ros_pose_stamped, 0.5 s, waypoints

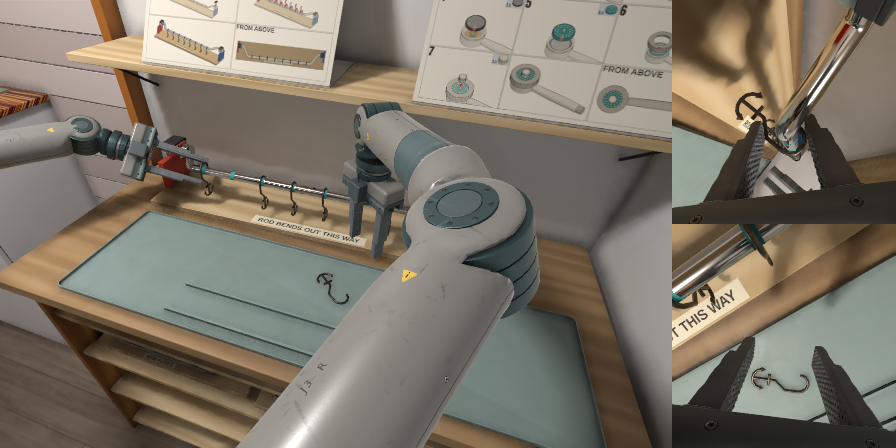R 755 -159 99, 1 0 -100, -50 -87 -1, 64. L 779 311 119, 52 -76 -40, 71 12 69, 45. Base. Camera 213 -340 599, 71 33 -63, 45 -89 3
right_pose: {position: {x: 0.7553, y: -0.1586, z: 0.0989}, orientation: {x: -0.966, y: 0.258, z: -0.002, w: 0.003}}
right_gripper: {position: 0.0642}
left_pose: {position: {x: 0.7793, y: 0.3113, z: 0.1191}, orientation: {x: 0.662, y: 0.510, z: -0.033, w: 0.548}}
left_gripper: {position: 0.0451}
base: {forward: 0.0000, left: 0.0000, turn_left: 0.000}

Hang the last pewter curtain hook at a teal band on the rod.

right_pose: {position: {x: 0.7554, y: -0.1587, z: 0.0987}, orientation: {x: -0.966, y: 0.258, z: -0.002, w: 0.003}}
left_pose: {position: {x: 0.7809, y: 0.3111, z: 0.1124}, orientation: {x: 0.662, y: 0.510, z: -0.033, w: 0.548}}
left_gripper: {position: 0.0351}
